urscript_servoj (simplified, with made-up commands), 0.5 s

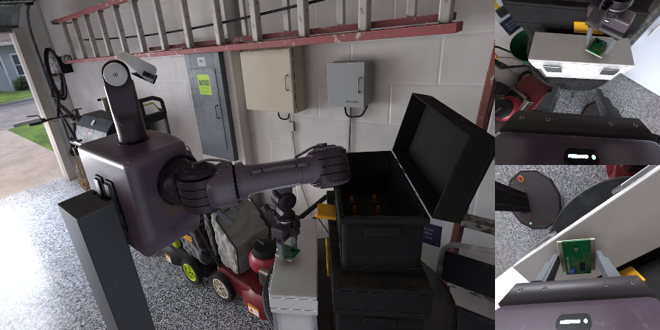R joints 92 43 -119 109 -64 -7 -120, 412 -185 1018, 0 0 -100, 100 7 0, 69. L joints 74 59 -99 136 -35 -27 -94, 367 30 1116, 32 -56 -77, -87 -50 0, 68. Torso joints 932. Camera -305 -782 1749, 64 66 -38, 68 -73 -12
right: servoj([1.6073, 0.7471, -2.0734, 1.9043, -1.1097, -0.1281, -2.0920])
right: rq_move(95)
left: servoj([1.2901, 1.0377, -1.7334, 2.3767, -0.6178, -0.4695, -1.6395])
left: rq_move(97)
set_torso([0.932])

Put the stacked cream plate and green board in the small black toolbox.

right: servoj([1.8517, 0.6403, -2.0000, 1.8824, -1.2555, 0.1338, -1.8755])
right: rq_move(108)
left: servoj([1.2915, 1.0384, -1.7324, 2.3783, -0.6198, -0.4690, -1.6372])
